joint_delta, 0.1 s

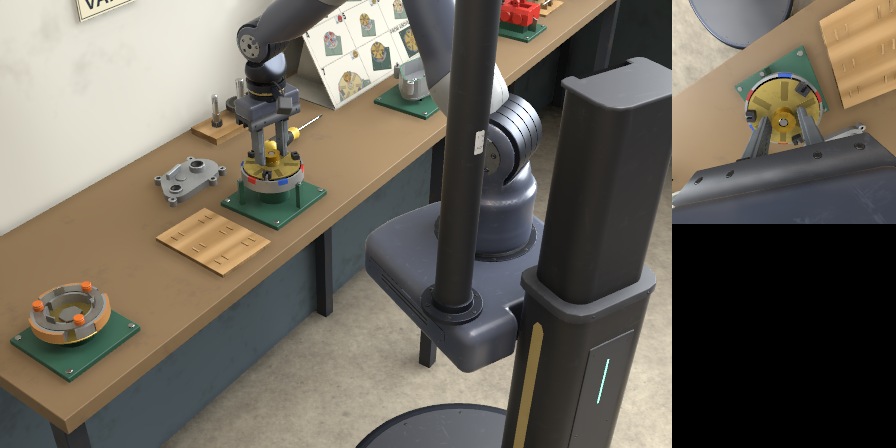R joints -28 37 94 0 49 -164, 436 203 104, 0 0 -100, -21 98 0, 39. Torso joints 526. Base. Camera -786 745 894, 71 -39 -58, -49 -87 -1

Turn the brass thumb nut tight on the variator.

R501498503502495498461
